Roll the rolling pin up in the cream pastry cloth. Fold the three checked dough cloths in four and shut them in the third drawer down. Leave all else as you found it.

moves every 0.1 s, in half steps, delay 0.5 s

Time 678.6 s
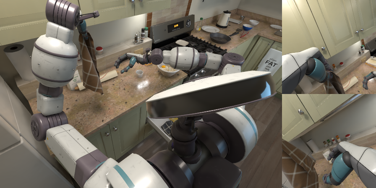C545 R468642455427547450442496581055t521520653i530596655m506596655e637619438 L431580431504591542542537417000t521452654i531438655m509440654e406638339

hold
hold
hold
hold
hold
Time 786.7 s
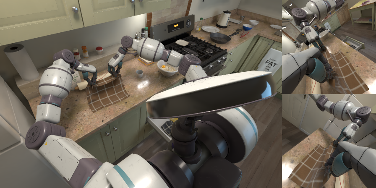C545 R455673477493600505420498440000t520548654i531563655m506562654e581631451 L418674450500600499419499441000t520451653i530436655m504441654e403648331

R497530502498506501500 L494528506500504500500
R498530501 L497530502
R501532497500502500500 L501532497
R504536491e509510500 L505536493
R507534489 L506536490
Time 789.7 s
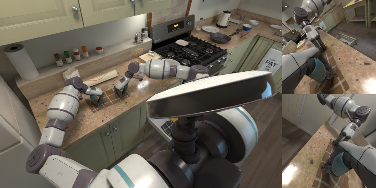C545 R467710459494600505415497447000t520548654i531563655m506562654e599647447 L427712434500600500416499445000t520451653i530436655m504441654e402670314

R505516493493500492500 L507516492
R503514494494500494500 L507516492
R502510496495500496500
hold
Rt503522492i498484494m500495498
Rt504525490i497482492m500494497
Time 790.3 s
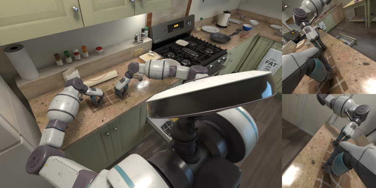C545 R467712458497600502415498447000t520548654i531563655m506562654e598647447 L428713433500600499416499445000t520451653i530436655m504441654e402671313

Rt504530487i497479490m501493496 L500502500
Rt505534485i498477489m501492495
Rt507537483i501475488m501491495 L500502500
Rm501490495 L500502500
R500504500 L500504500
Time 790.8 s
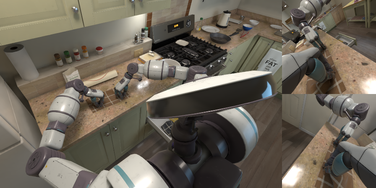C545 R468713457499600499415499447000t520547654i530562655m505561654e597648447 L429715433500600499416499445000t520451653i530436655m504441654e402672312

hold
hold
hold
hold
hold
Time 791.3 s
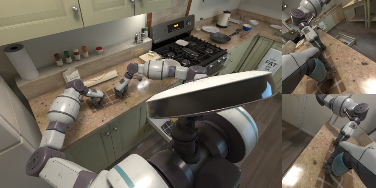C545 R468713457499600499415499447000t519549653i530563655m506562653e597648447 L429715432500600500416500445000t520451653i530436655m504441654e402672312

R503504501t506531486i499478490m501494496 L498502501t505469487i498520491m503507496
R504504502t503510495i500500499m500508500 L496502498t503490495i499501498m502493499
R505504504t502485500i500520501m500518501 L494502497t501515500i499482501m500475502
R506504506t502475500i500524500m500523501 L494502497t500525500i496476500m500472502
R507502505t502472501i500524500 L494502497t501529501i498471499m501479500
R507502505t500484500i500523497m500514500 L494502497t500516500i497478498m502488499
R506502503t500496500i500517497 L494502497t500506500i496484498m501492499
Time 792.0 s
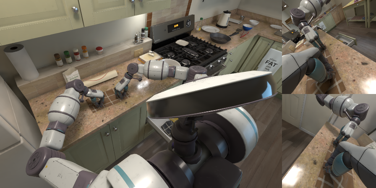C545 R468714457499600499415499447000t519549653i529564655m506563653e597648447 L428715432500600500416499445000t521451653i535437655m504440654e402672312

R505502504 L494500497t500502500m500495500
R505502504i500500501 L493500495i499496500m500499500
R507502505t500503500i500501502 L493500495t500497500i502498501
R507502505t500509499i500496502m500498500 L494502497t501488499i502506502m500503500
R507502505t501515498i500492500m500495499 L495500498t502477496i502513500m500506498
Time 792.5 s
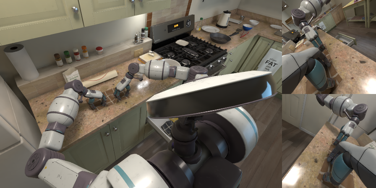C545 R470714458499600499415499447048t521524653i530596653m506590654e598648447 L427715431500600499416500445048t522476653i529404653m506409654e401672311

R506502506t502521496i500487499m500493499 L494500497t503469492i500520498m500509497
R505502504t501515497 L494502497t501479494m500508498
R505500504t500505499i500495500m500496500 L494502497t500494499i500506499m500505500
R506500503t499497501 L494500497t499506503i501498501m500502501
R506500503t499494502i500501500 Lt499510504i501496501m500501501
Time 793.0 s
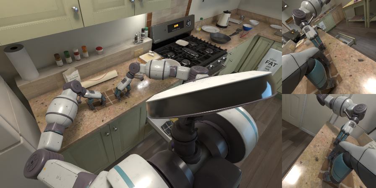C545 R471714459499600499415499447040t521533652i529596654m506590654e599648447 L425715430500600499416500445038t522466652i529405654m506410654e401672310

Rt499495502i500502500 L499500498t499509503i500497501m500501501
Rt500496502 Lt499506503i500497501
Rt500496502i500502501m500500501 Lt499505502i500497501m500500501
Rt500497501 Lt499504502
hold
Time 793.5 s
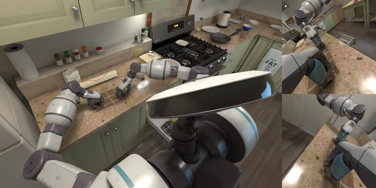C545 R473714460499600499415499447022t522543651i529588654m506584653e601648447 L423715429500600500416500445015t523452649i530416653m506418653e400672309

Rm500499500
R501500502 L500500500t500502500
R501492502t500495500i500501500m500503500 L498492501t500506500i500498500m500496500
R501482502t500488501i500503500m500508500 L497480499t500514501i500495501m500491501
R501468502t500485500i500504500m500511500 L497468499t500517501i500493501m500488501
R501462502t500488500m500509500 L497464499t500514500i500495500m500491500
R500460500501500502500 L497462502
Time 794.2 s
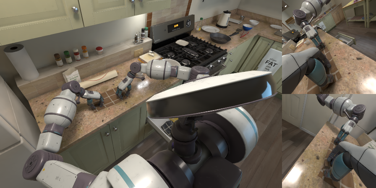C545 R473714460499600499415499447028t521538653i529590655m506583654e601648447 L424715429500600499416499445024t521460653i530412654m506418654e400672309

R499464498502498503500 L495462507t500503500
R497466499505494504500 L489464520500498500500
R495468498507492505500e502484503 L483468530500494500500
R491474496507492505500e499484503 L480474539500494500500
R488482495507494505500 L481482543501494502500
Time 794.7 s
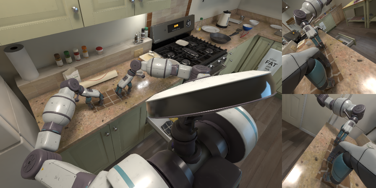C545 R473708461499600500415499447049t521524653i529594655m506593654e601646447 L423710429500600500416500445049t521476653i530406655m506407655e399670309

R484490493505496504500 L487488546
R480498489 L494500547
R471502485500498500500 L504500551
R464500481 L509500552
R463500480 L516500548
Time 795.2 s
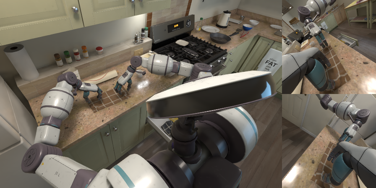C545 R472699460495600504418499443053t521522653i529594655m506595654e602643448 L420701435500600499418500443053t521479653i530405654m506405654e400665315

R465500479 L522500543
R466502476 L529502534e516492528
R466506476e472500504 L532506528
R465512474e471500502 L534512524
R466516476 L534518527
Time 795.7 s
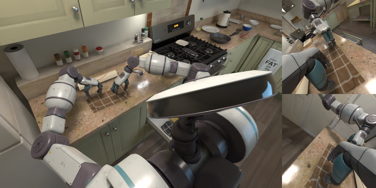C545 R465698457494600506419499441053t521522653i529594655m506595654e596643448 L419700449500600500419499442053t521479653i530405654m506405654e406661330

R468522477 L531520526
R470522480 L532520523
R478516485 L523516517
R484510488 L519510512
R492506493 L507506505
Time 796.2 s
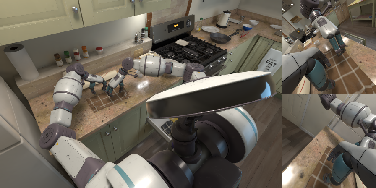C545 R456700451494600506419499441053t521522653i529594655m506595654e588644449 L427701457499600500419499442053t521479653i530405654m506405654e411660337

hold
hold
hold
R500504500 L501504502
R500508500 L501508502
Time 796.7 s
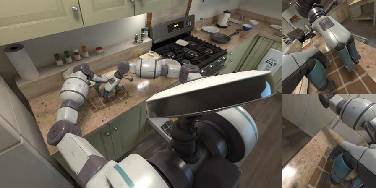C545 R450704446494600506419499441053t521522653i529594655m506595654e583647448 L433705462499600500419499442053t521479653i530405654m506405654e415662340

R500514500 L504514502
R498518501 L504518502
R497520499 L504522502
R497520499 L503522505
R497520499 L503520505
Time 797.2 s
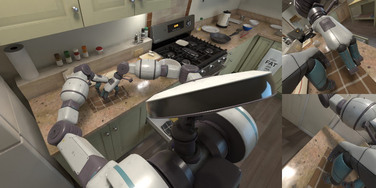C545 R449705446494600506419498441053t521522653i529594655m506595654e583647448 L433706462499600500419499442053t521479653i530405654m506405654e415662340

R497518499e497502499 L503518505
R497514499 L501516502
R498510501 L501510502
R500506500
hold
